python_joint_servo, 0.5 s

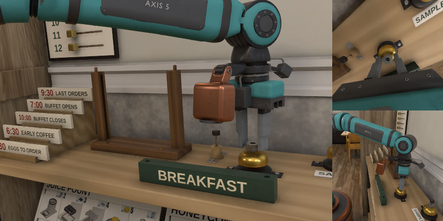R joints 24 13 88 0 79 159, 721 -297 924, -1 0 -100, -6 -100 0, 35. Camera 151 -645 1129, 68 70 -20, 71 -71 -7
arm.servo_j([0.422, 0.222, 1.538, -0.003, 1.382, 2.780])
arm.gripper.move(0.035)

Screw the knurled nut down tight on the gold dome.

arm.servo_j([0.420, 0.222, 1.537, -0.005, 1.382, 1.528])
